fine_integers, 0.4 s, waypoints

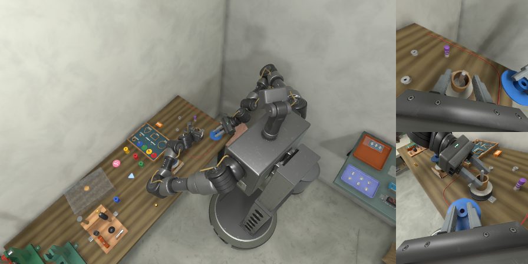R 382 -32 100, 36 72 -60, 90 -44 0, 24. L 496 31 79, 35 -73 -59, -90 -43 -1, 49. Base. Camera -152 558 1392, 41 -34 -85, -68 -74 -3
38244,-3153,10034,-20776,-12989,-10477,2372,49620,3090,7946,20539,-13072,10549,4947,0,0,0

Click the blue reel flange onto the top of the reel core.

38241,-3158,10042,-20775,-12988,-10478,2108,49585,3177,9230,20534,-13066,10540,4947,0,0,3
